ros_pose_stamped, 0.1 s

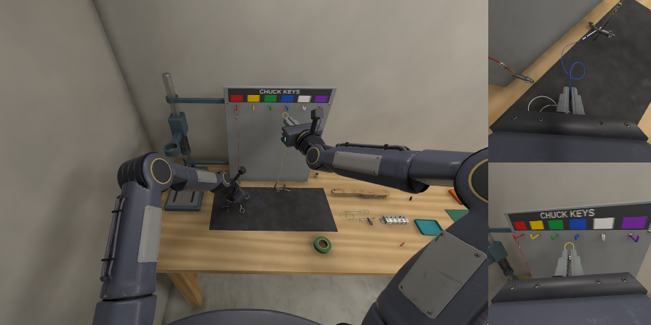R 660 -150 410, 96 25 -11, 25 -97 0, 5. L 630 -7 35, 34 -47 -82, -81 -59 0, 4. Base. Head 0 44. Camera 56 -1 792, 72 0 -69, 0 -100 0
right_pose: {position: {x: 0.6599, y: -0.1496, z: 0.4101}, orientation: {x: -0.740, y: -0.091, z: -0.661, w: 0.084}}
right_gripper: {position: 0.0046}
left_pose: {position: {x: 0.6298, y: -0.0071, z: 0.0351}, orientation: {x: 0.851, y: -0.431, z: 0.268, w: 0.137}}
left_gripper: {position: 0.0037}
base: {forward: 0.0000, left: 0.0000, turn_left: 0.000}
head: {pan: 0.001, tilt: 0.761}

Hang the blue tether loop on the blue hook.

right_pose: {position: {x: 0.6613, y: -0.1431, z: 0.4133}, orientation: {x: -0.744, y: -0.094, z: -0.657, w: 0.081}}
right_gripper: {position: 0.0000}
left_pose: {position: {x: 0.6267, y: -0.0096, z: 0.0351}, orientation: {x: 0.856, y: -0.420, z: 0.270, w: 0.134}}
left_gripper: {position: 0.0000}
head: {pan: 0.002, tilt: 0.759}
